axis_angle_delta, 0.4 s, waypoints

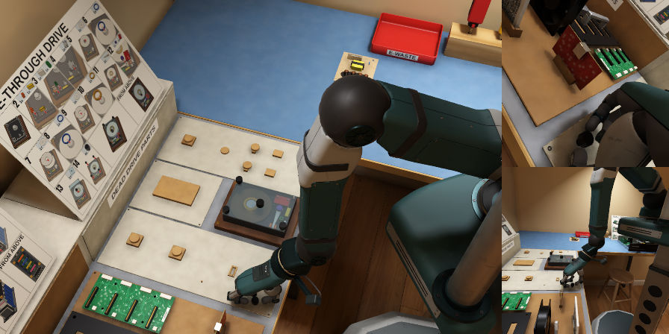R 168 432 0, 0 0 -100, 27 96 0, 14, tips 17 26 106, 17 68 108, 6 43 74. Base. Camera -340 606 1145, 59 -19 -79, -31 -95 0

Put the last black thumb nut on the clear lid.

position: 0.0 0.0 0.0; gripper: 0.7; thumb: 0.1 0.5 0.0; index: 0.0 -0.7 0.0; middle: 0.0 0.1 0.0
base: 0.0 0.0 0.0
